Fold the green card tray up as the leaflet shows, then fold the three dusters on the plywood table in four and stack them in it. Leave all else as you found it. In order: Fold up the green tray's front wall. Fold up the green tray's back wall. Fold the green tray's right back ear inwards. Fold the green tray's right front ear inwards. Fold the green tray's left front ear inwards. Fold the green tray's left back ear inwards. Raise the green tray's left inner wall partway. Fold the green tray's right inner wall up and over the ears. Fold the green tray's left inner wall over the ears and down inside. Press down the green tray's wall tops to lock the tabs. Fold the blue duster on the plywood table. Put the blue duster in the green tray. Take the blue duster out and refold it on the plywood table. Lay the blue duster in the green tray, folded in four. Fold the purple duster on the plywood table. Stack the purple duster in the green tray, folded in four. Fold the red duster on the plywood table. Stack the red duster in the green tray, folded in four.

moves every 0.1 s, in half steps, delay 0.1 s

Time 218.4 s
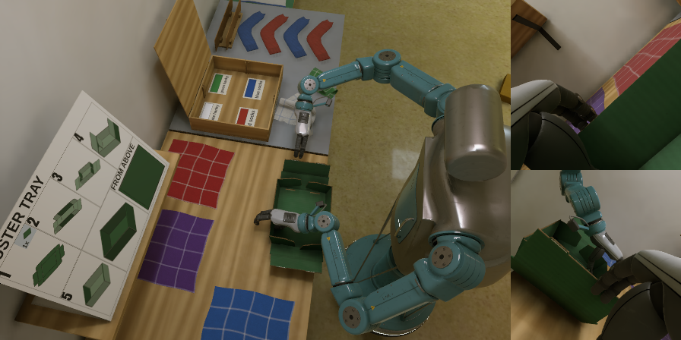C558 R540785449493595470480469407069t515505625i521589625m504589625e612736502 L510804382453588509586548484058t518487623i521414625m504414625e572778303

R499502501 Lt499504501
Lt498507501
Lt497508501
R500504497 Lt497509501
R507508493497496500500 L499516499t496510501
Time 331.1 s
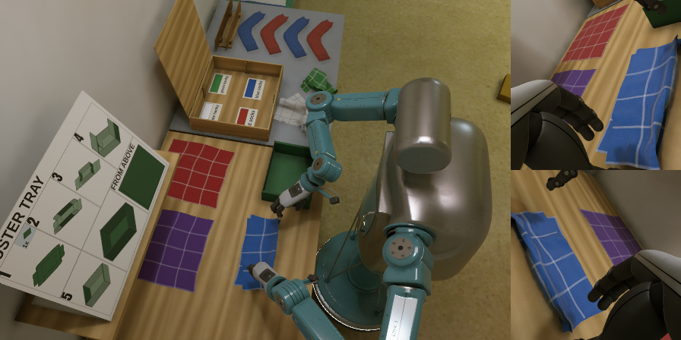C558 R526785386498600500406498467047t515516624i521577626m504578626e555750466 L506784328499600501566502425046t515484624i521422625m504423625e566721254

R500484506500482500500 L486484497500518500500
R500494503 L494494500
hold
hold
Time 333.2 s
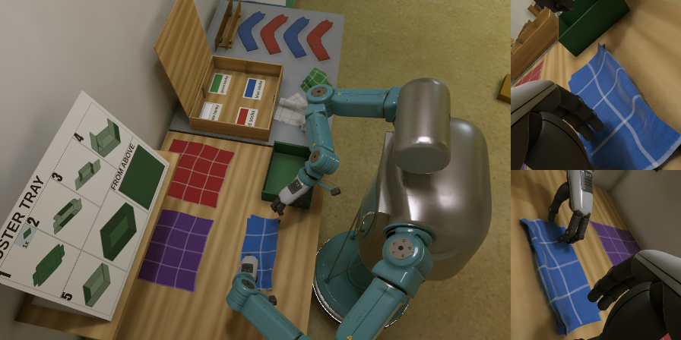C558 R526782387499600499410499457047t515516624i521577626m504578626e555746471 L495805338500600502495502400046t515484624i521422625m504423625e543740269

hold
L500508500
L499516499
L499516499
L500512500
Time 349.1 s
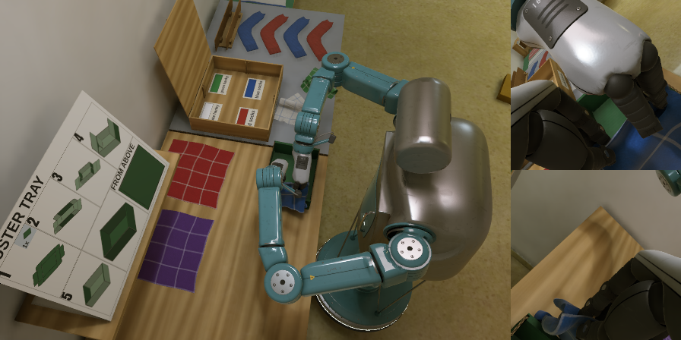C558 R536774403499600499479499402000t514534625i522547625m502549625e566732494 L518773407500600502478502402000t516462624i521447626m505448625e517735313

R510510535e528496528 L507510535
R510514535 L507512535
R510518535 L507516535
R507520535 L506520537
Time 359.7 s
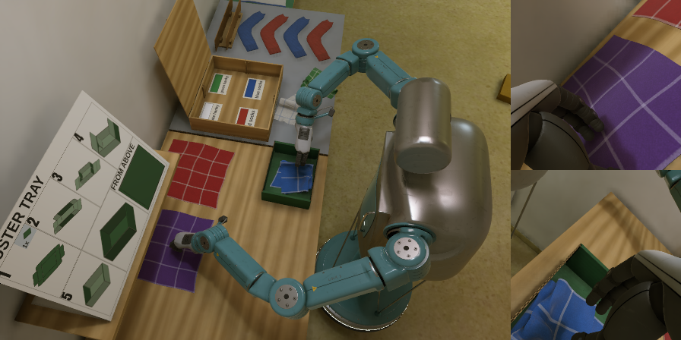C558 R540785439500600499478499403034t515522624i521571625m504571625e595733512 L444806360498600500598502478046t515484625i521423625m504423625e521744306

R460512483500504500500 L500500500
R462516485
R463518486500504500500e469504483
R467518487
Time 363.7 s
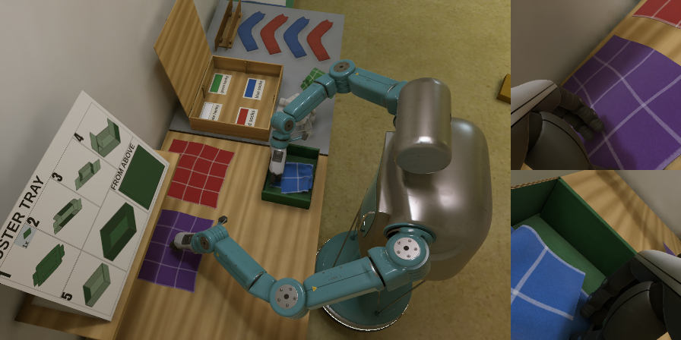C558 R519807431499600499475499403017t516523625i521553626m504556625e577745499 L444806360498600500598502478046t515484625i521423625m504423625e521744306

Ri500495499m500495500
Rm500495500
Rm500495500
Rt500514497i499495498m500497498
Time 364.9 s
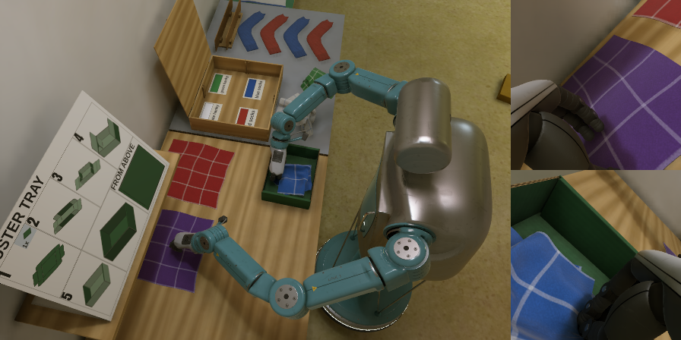C558 R519808431499600499475498403000t513538622i521543623m504542622e577745499 L444806360498600500598502478046t515484625i521423625m504423625e521744306

R500496500t505522491
R500488500
R500480500t505522491
R500476500
R500474500t505522491e497480506
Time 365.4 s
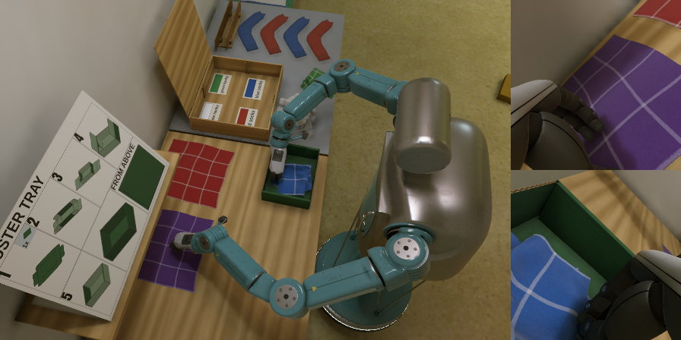C558 R519806431499600499475498403000t514538622i521543623m504542623e577745499 L444806360498600500598502478046t515484625i521423625m504423625e521744306

R500474500
R500484500
Ri497485492
Ri498488493m501499498
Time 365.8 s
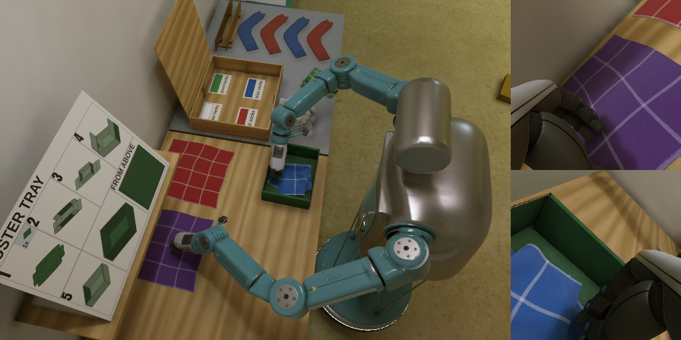C558 R519801431499600499475498403000t514539622i521544623m504542623e577741500 L444806360498600500598502478046t515484625i521423625m504423625e521744306

Rt505522490
Rt504516494i499492496m501501499
R503500494497500503500t502506497i500497498m500502500
R507500482489502509500t501498500i500502500m500504501
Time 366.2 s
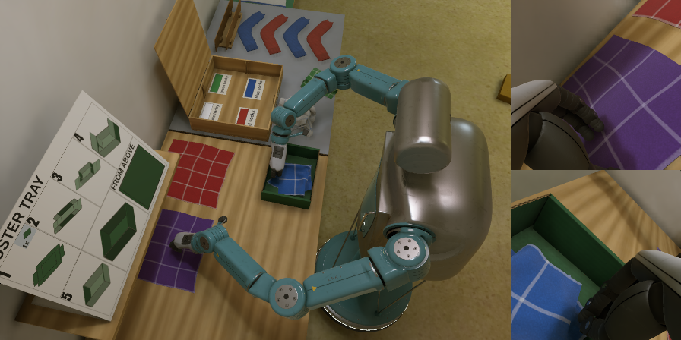C558 R519801431499600499475498403000t514540622i522546624m504545623e577741500 L444806360498600500598502478046t515484625i521423625m504423625e521744306

R508500472483502514500t500495501i498504501m499504502
R508502472480502517500m500503502
R507504473480502517500
R508504475480502517500t501509497i499494497m500497498
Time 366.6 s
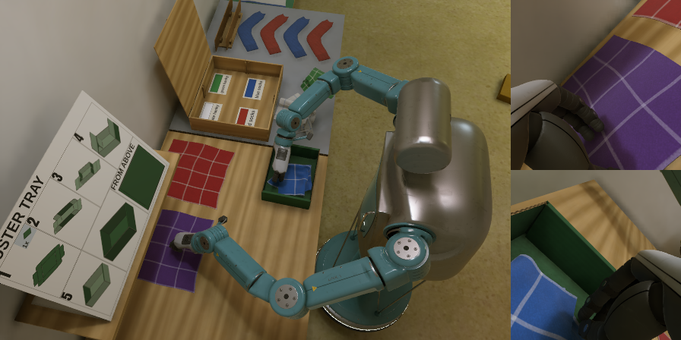C558 R520801426490599488475486404000t514536623i522549625m504549625e580745502 L444806360498600500598502478046t515484625i521423625m504423625e521744306

R507506476482502516500t500501501i500502501m500501500
R506508475484502513500
R504514476490502510500t500499501
R503522477t501502501
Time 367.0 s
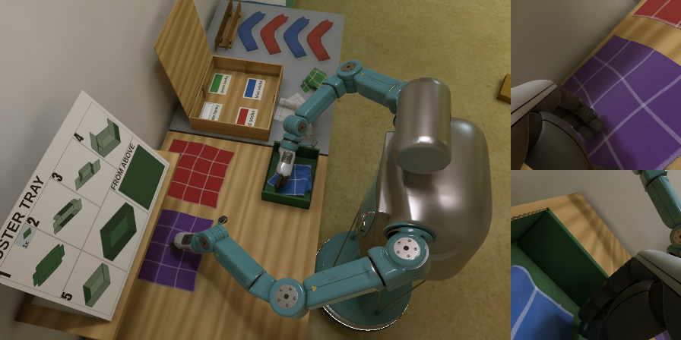C558 R521802420479595476476471407000t514538623i522551625m504550625e585749503 L444806360498600500598502478046t515484625i521423625m504423625e521744306

R503522483t501504501i499499500
hold
Rt501504500i499498499
Rt501512496i499491497m500496499
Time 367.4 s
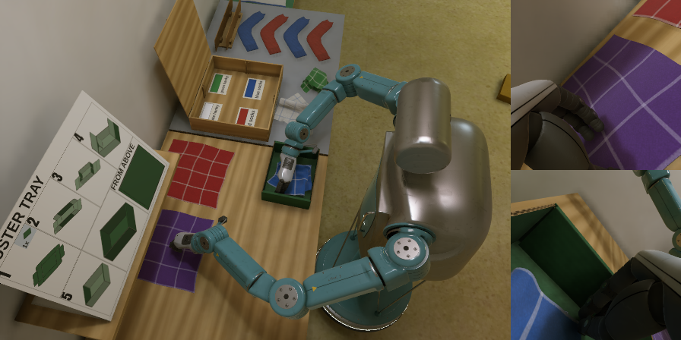C558 R521805416477594475476469408000t515540625i521552626m504550625e585752501 L444806360498600500598502478046t515484625i521423625m504423625e521744306

Rt502520492i499486494m501494497
Rt502513495i499490496m501496498
Rt501503499i500497499m501500500
Rt501500499i500502500m500501500
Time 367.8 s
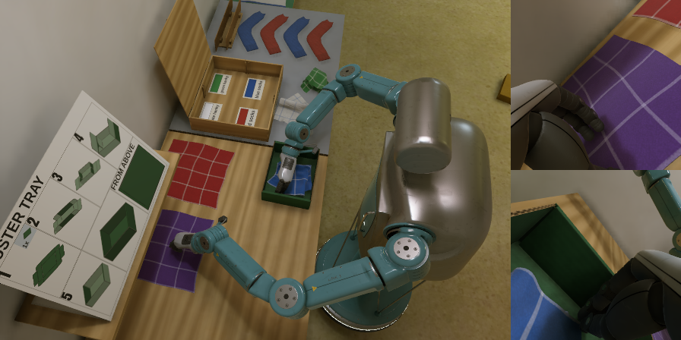C558 R521805416477594475476469408000t514542624i522548625m505548624e585752501 L444806360498600500598502478046t515484625i521423625m504423625e521744306

Rt500501499i500499499
Rt500503499
R501502501m500499500
R501506504
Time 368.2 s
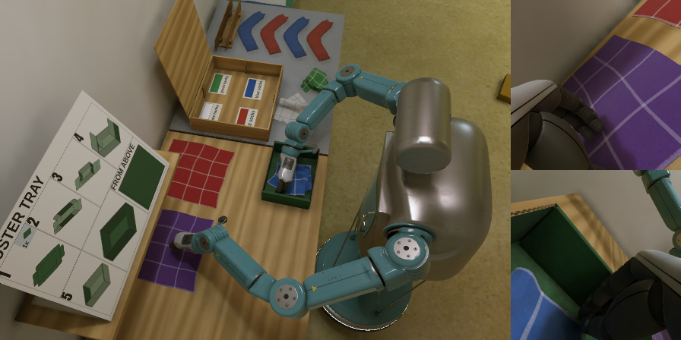C558 R521805416477594475476469408000t514541624i522551625m505550625e585752501 L444806360498600500598502478046t515484625i521423625m504423625e521744306

R501508507
R500510506
R500508503
Rt501507497i499492497m500496499
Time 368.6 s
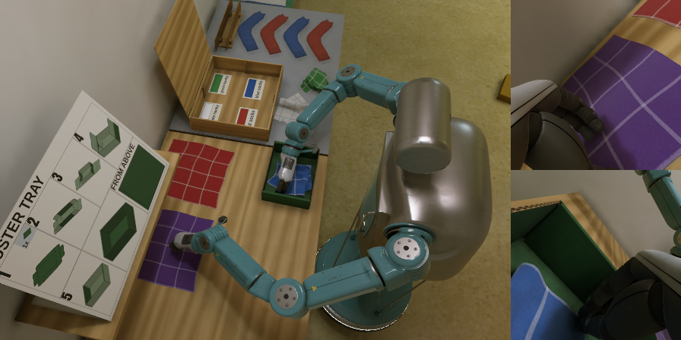C558 R522807418477594475476469408000t514542624i522551625m505550625e586753501 L444806360498600500598502478046t515484625i521423625m504423625e521744306

Rt502517493i498485494m500493497
Rt504527487i497478490m500490495
hold
hold
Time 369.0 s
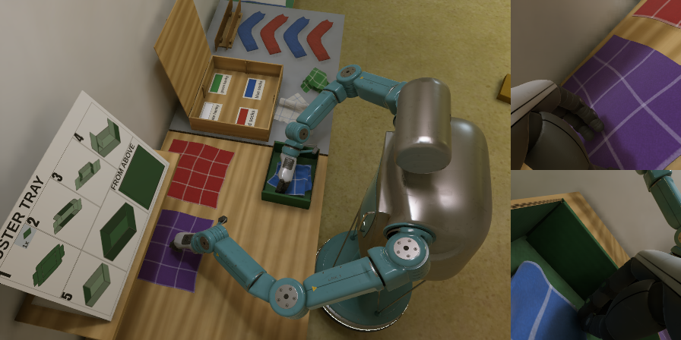C558 R522807418477594475476469408000t514544623i522548625m503547625e586753501 L444806360498600500598502478046t515484625i521423625m504423625e521744306

R500500500
hold
R496500501
R490500504
R487500504
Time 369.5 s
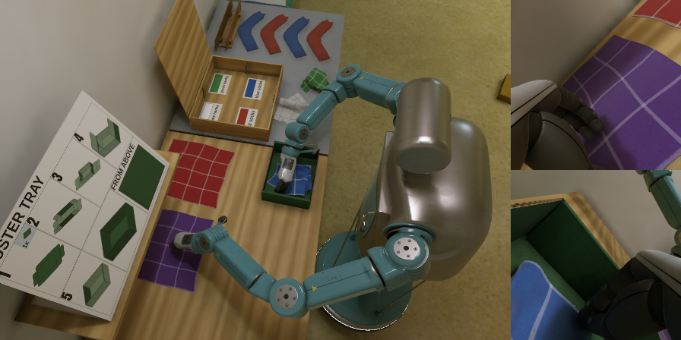C558 R521807418477594475476469408000t512545623i521547625m502547624e586753501 L444806360498600500598502478046t515484625i521423625m504423625e521744306

R487500504
R489500503
R487500504
R487500504
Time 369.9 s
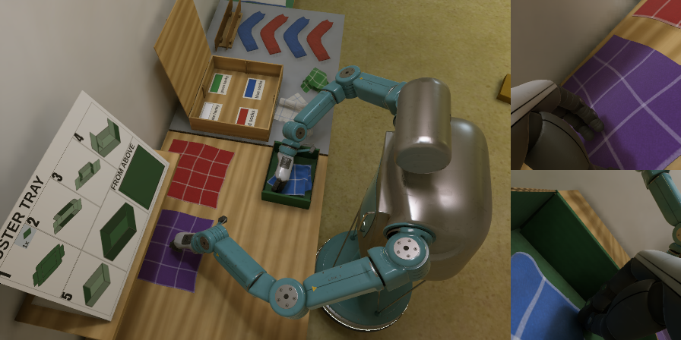C558 R519807419477594475476469408000t512545623i521547625m502547624e585753500 L444806360498600500598502478046t515484625i521423625m504423625e521744306

R489500506
R489500506
R487500504
R489500503
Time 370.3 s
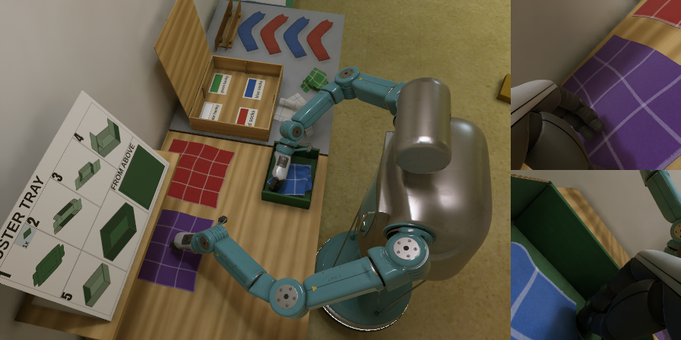C558 R516808420477594475476469408000t512545623i521547625m502547624e584754499 L444806360498600500598502478046t515484625i521423625m504423625e521744306

R489500503
Rt503505499i499498499m502501500
Rt502501500i500501500m501502501
Rt502501499m501502500
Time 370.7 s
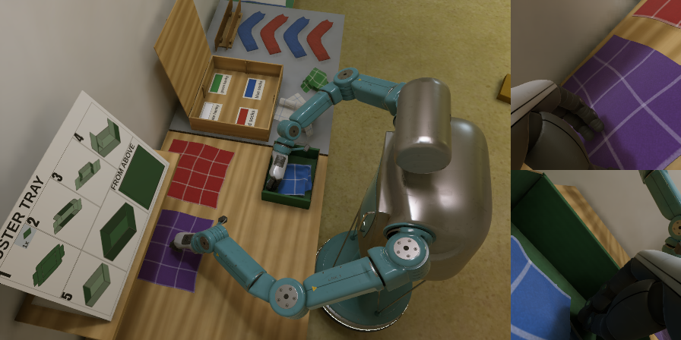C558 R514808420477594475476469408000t513544623i521548625m503548625e583754499 L444806360498600500598502478046t515484625i521423625m504423625e521744306

Rt501499499i501500500m500501500
R499500501t501500499
Rt501501499i500499499
R500500500i500498499
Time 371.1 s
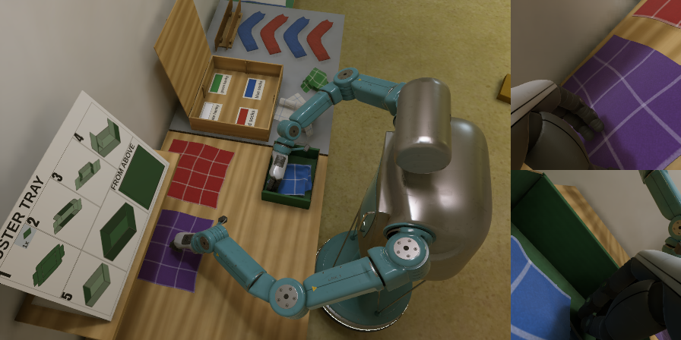C558 R514807420477594475476469408000t514542623i522551626m503550625e583754499 L444806360498600500598502478046t515484625i521423625m504423625e521744306

R504496499
R513488496
R521486493
R528492491m500499500
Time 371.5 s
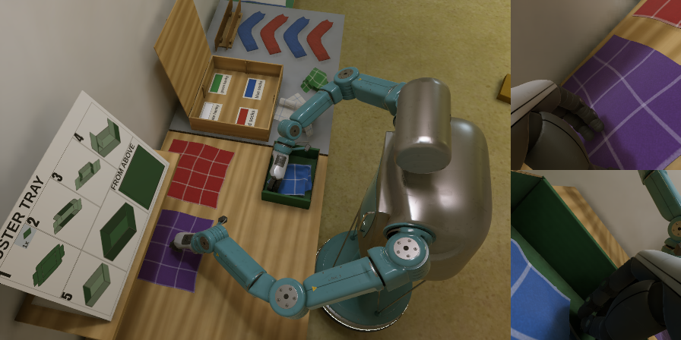C558 R515806420477594475476469408000t514542623i523550625m503550625e583753499 L444806360498600500598502478046t515484625i521423625m504423625e521744306

R530500493
R525506494m501499500
R518510496
R507514499
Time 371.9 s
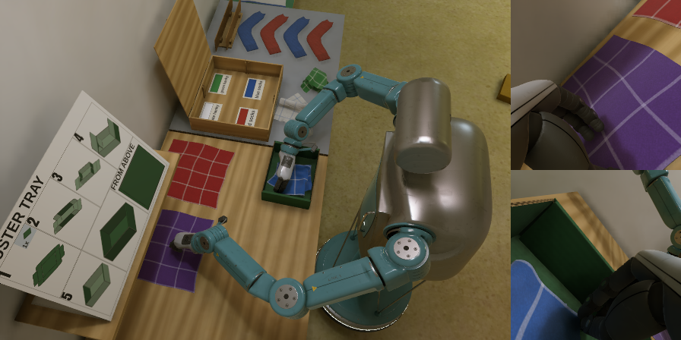C558 R521806418477594475476469408000t514542623i523550625m504549625e586753501 L444806360498600500598502478046t515484625i521423625m504423625e521744306

R501514499
R500508500t501506499i499493498m500496499
Rt502516494i497486494m500492496
Rt504525488i496480490m501489494
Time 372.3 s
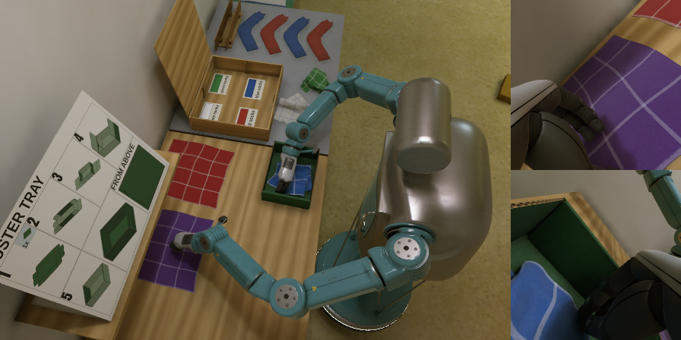C558 R522808418477594475476469408000t514543623i523550625m504549625e587754501 L444806360498600500598502478046t515484625i521423625m504423625e521744306

Rt504525488
Ri497482491m502491495
R500502500
hold
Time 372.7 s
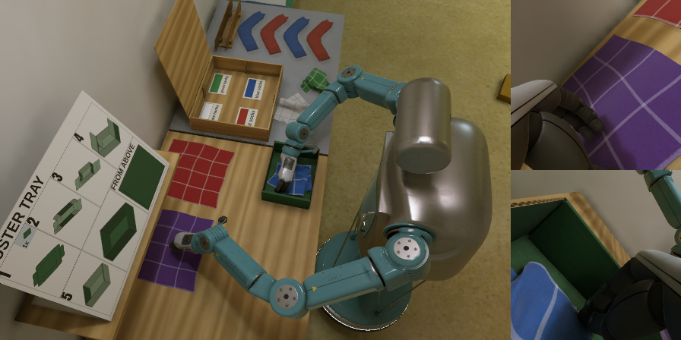C558 R522808418477594475476469408000t512547622i521546624m502548625e587754501 L444806360498600500598502478046t515484625i521423625m504423625e521744306

Rt506522489
R496502501
R492502503e493494499
R487502504
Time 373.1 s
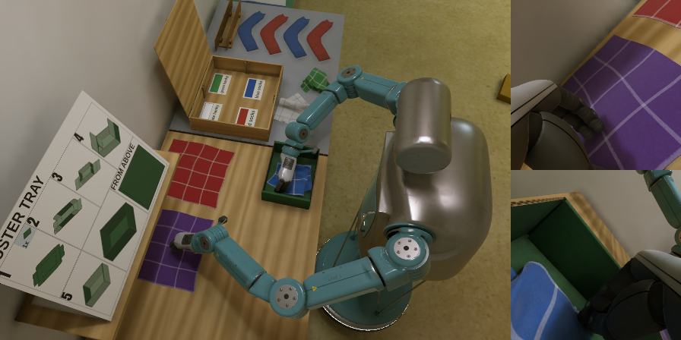C558 R522808418477594475476469408000t512547622i521546624m502548625e586754501 L444806360498600500598502478046t515484625i521423625m504423625e521744306

R487502504
R487502504
R486502506
R484502504
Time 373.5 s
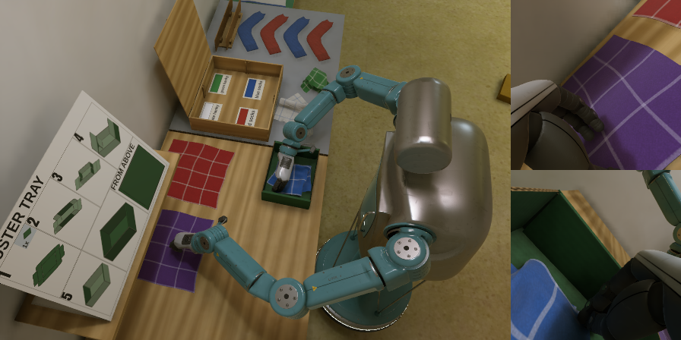C558 R520808419477594475476469408000t512547622i521546624m502548625e585753500 L444806360498600500598502478046t515484625i521423625m504423625e521744306

R486502503
R487502504
R487502504
R487502504
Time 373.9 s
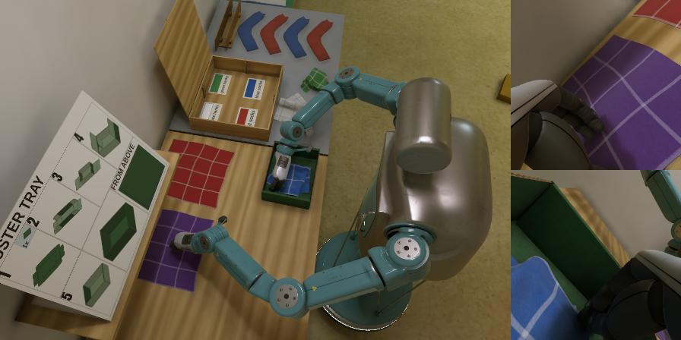C558 R517808420477594475476469408000t512547622i521545624m502548625e584754500 L444806360498600500598502478046t515484625i521423625m504423625e521744306

R487502504
R489502503
hold
hold
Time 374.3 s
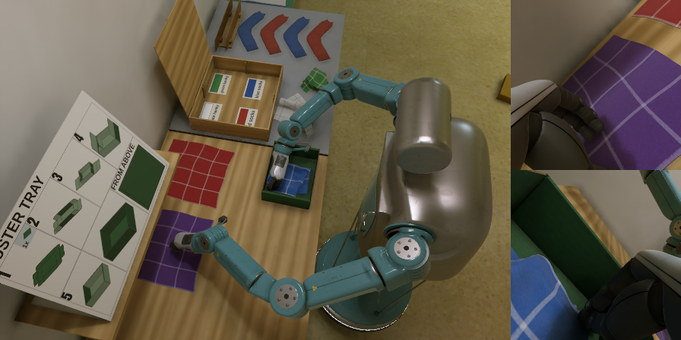C558 R515808420477594475476469408000t512547622i521545624m502548625e583754499 L444806360498600500598502478046t515484625i521423625m504423625e521744306

hold
R503484503
R507464507501502499500
R510452507506508494500
R513456507511512489500
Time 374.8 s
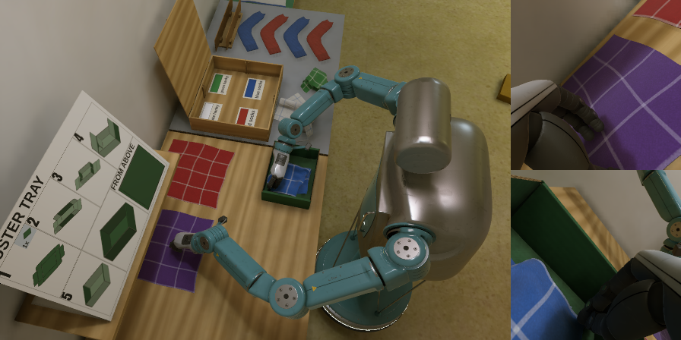C558 R516805421478594475475470408000t512547622i521545624m502548625e584752500 L444806360498600500598502478046t515484625i521423625m504423625e521744306

R507472504508510491500
R503490503t504506498i499497498m502499498
hold
Rt505516494i499490495m502495497
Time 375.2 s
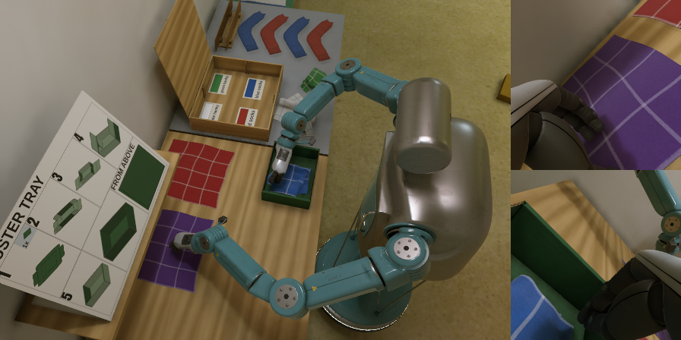C558 R517799422481596482468476408000t512547622i521546624m502548625e583746503 L444806360498600500598502478046t515484625i521423625m504423625e521744306

Rt505517493m502493496
R504488501503504494500t504511495i498492496m501497498
R513470507508512489500t501491501i497510502m499512502e493466510
R517460511514518486500t500476503i499528504m499523502
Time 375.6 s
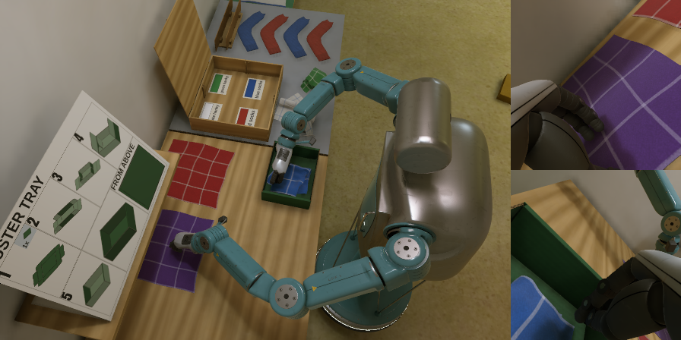C558 R518798423483597482467477408000t515549622i524544623m504551625e583746503 L444806360498600500598502478046t515484625i521423625m504423625e521744306

R518464513517520483500t501469503i501531503m499526502
R517474511513524484500t501468502i500523501m501516499
R516486507508530489500t500481500i499514499m501511498
R516494507504534493500t500491500
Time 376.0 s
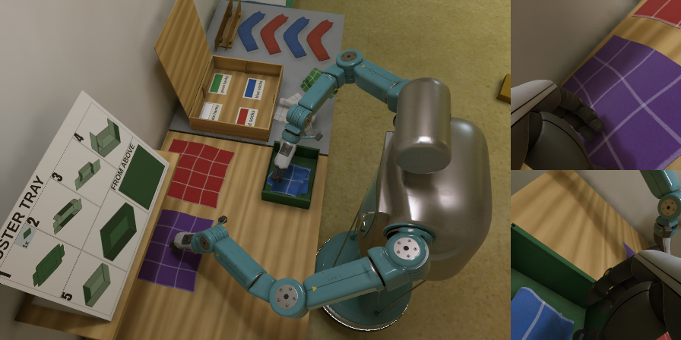C558 R522791425492599494452491413038t514522624i524574627m503576627e582738505 L444806360498600500598502478046t515484625i521423625m504423625e521744306

R516494507500536497500m500503499
R517496506499536499500i499501500
R516498504500536497500t501501500i499500499
R514496503500536497500
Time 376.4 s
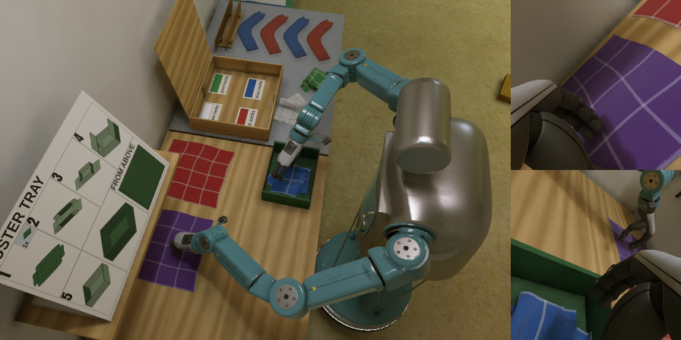C558 R526789427494600497431494428053t514513624i522581626m504580625e585739506 L444806360498600500598502478046t515484625i521423625m504423625e521744306

R514498503500536497500
R514498506499538499500
R513498504499538499500
R514498503500536497500
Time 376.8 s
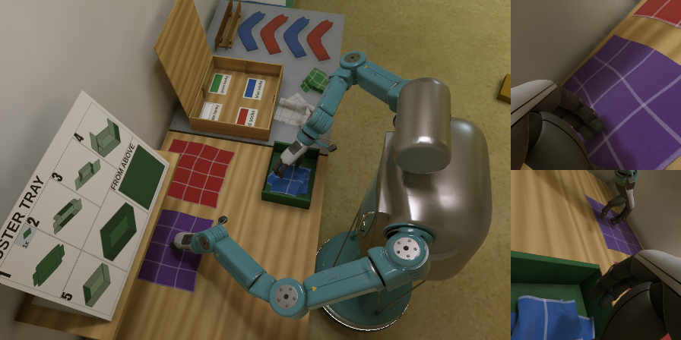C558 R529789428495600498414495449052t515513624i521580625m504580625e586742506 L444806360498600500598502478046t515484625i521423625m504423625e521744306

R513498501500536497500e486510489
R513500501500536497500
R511500503500536500500
R513502501500536500500
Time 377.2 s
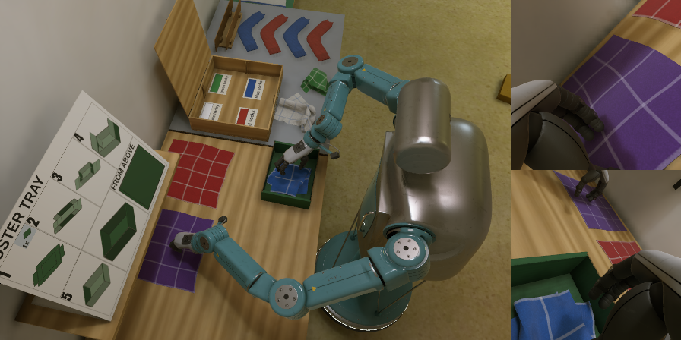C558 R531788428496600499404496471052t515513624i521581625m504580625e584745504 L444806360498600500598502478046t515484625i521423625m504423625e521744306

R513508501500536500500
R511514500501536499500
R510518501501536499500
R510520501500534500500
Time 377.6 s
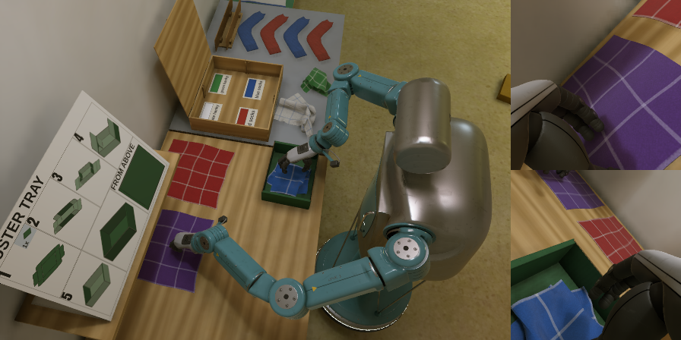C558 R534790429496600500400496501052t515513624i521581625m504580625e581750499 L444806360498600500598502478046t515484625i521423625m504423625e521744306

R507524501501528501500
R506534500501518501500e497520483
R501544499500508500500
R501538499
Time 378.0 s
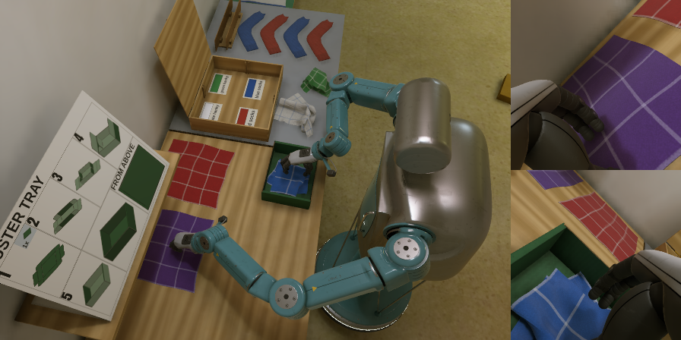C558 R535795429496600501402496521052t515513624i521581625m504580625e579756495 L444806360498600500598502478046t515484625i521423625m504423625e521744306

hold
R500504500
hold
hold
R503514500
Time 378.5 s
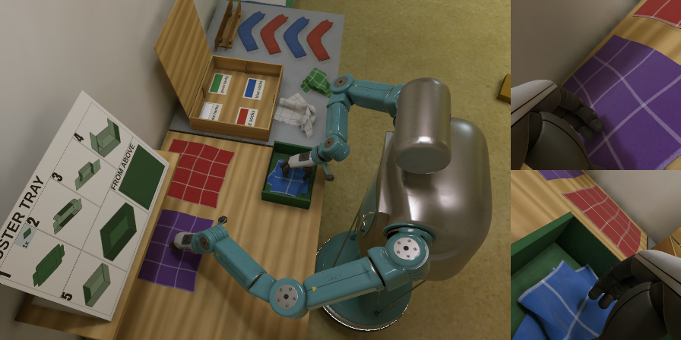C558 R535800429496600501402496522052t515513624i521581625m504580625e580758494 L444806360498600500598502478046t515484625i521423625m504423625e521744306

R504526499
R503528500
R500524500
R500518500
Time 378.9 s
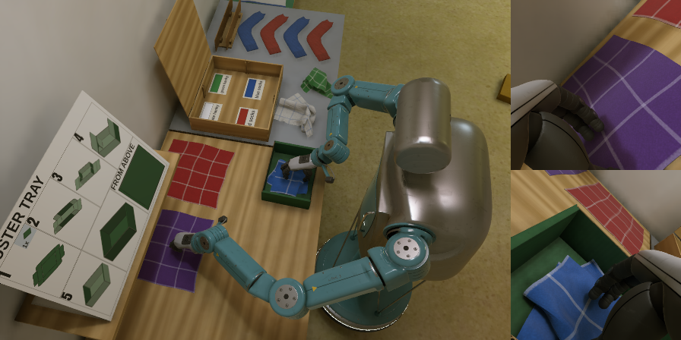C558 R536804429496600501402496522052t515513624i521581625m504580625e582760494 L444806360498600500598502478046t515484625i521423625m504423625e521744306

R500514500
R500510500
R500508500
hold
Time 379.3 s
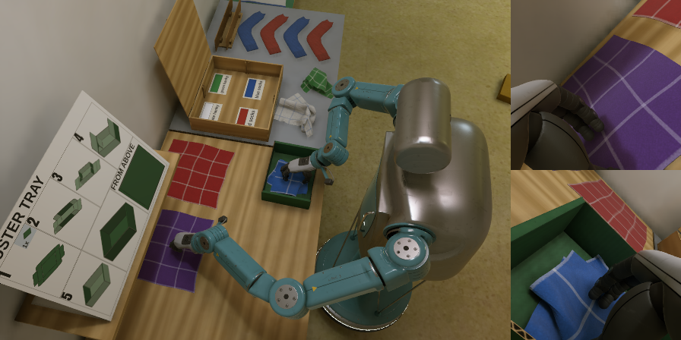C558 R536807429496600501402496522052t515514624i521581625m504580625e583761494 L444806360498600500598502478046t515484625i521423625m504423625e521744306

Rt500499500
hold
hold
Rt500499501
Rt500505500i500495500m500495500
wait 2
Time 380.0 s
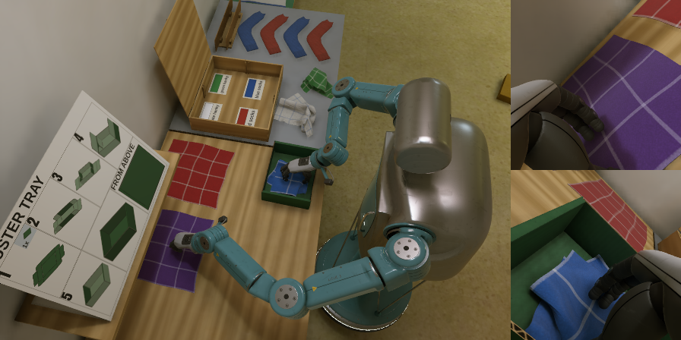C558 R536807429496600500402496522052t515514624i521580625m504580625e583761494 L444806360498600500598502478046t515484625i521423625m504423625e521744306

Rt500505500i500496500m500495500
Ri500496500
Ri500496500m500495500
Rt501505500i500496500m500495500
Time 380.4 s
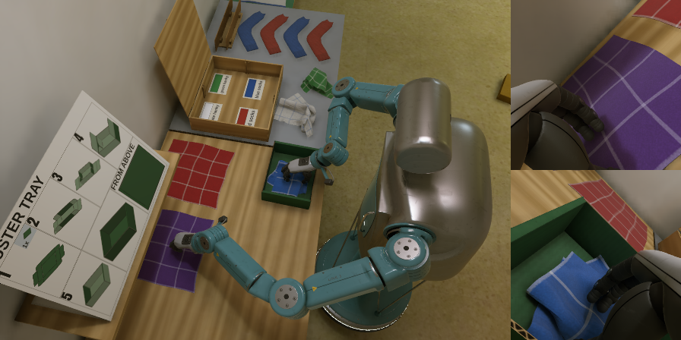C558 R536807429496600500402496522043t515516624i521575625m504573625e583761494 L444806360498600500598502478046t515484625i521423625m504423625e521744306

Ri500496500m500495500
Ri500496500m500495500
Rt500505500i500496500m500495500
Rt500505500i500495500m500495500
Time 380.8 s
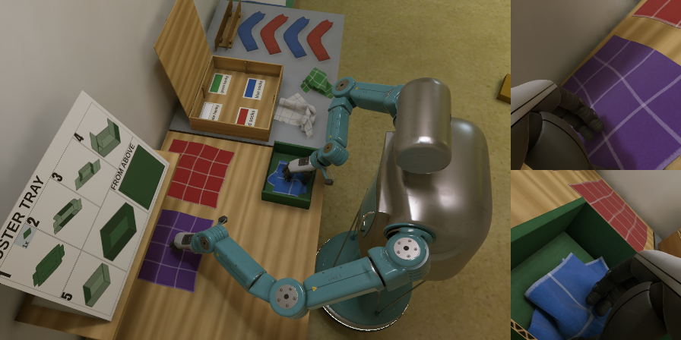C558 R536807429496600500402496522037t515518624i521571625m504569625e583761494 L444806360498600500598502478046t515484625i521423625m504423625e521744306

Rt500506500i500495500m500495500
Rt500506500i500495500m500495500
Rt501506500i500495500m500495500
Rt501507500i500494500m500495500
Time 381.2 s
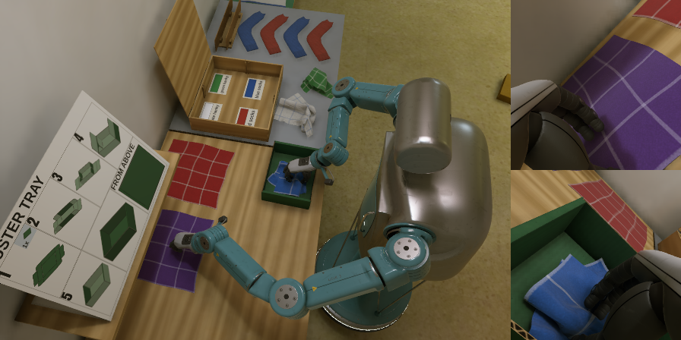C558 R536807429496600500402496522029t515521625i521566626m504563625e583761494 L444806360498600500598502478046t515484625i521423625m504423625e521744306

Rt500507500i500494500m500495500
Rt500507500i500494500m500494500
Rt500507500i500493500m500494500
Rt500508499i500493499m500494499
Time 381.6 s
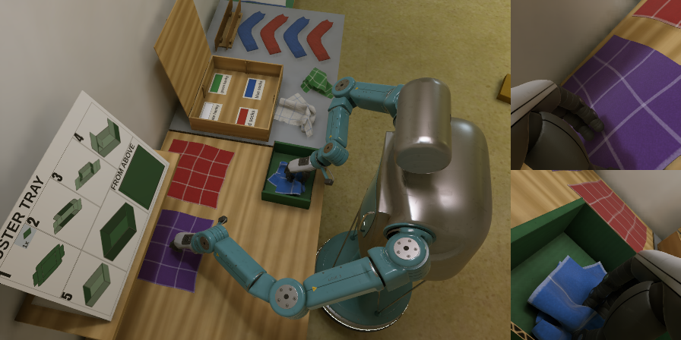C558 R536807429496600500402496522019t515526625i521561626m504557626e583761494 L444806360498600500598502478046t515484625i521423625m504423625e521744306

Rt500508499i500492499m500493499
Rt500508499i500492499m500494499
Rm501494500
Rt500507499i499498499m501499499
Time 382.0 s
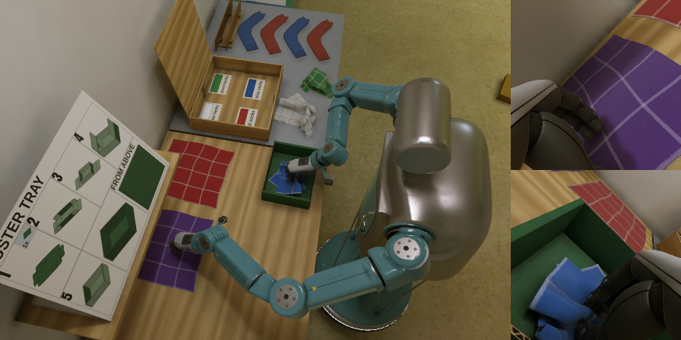C558 R535807429495600501403495522006t515532625i522555626m503552626e583761494 L444806360498600500598502478046t515484625i521423625m504423625e521744306

Rt500508498i499494498m501496498
Rt501519494i498487495m500492496
Rt503528488i498480491m501489494
Rt503530487i498479490m501488494
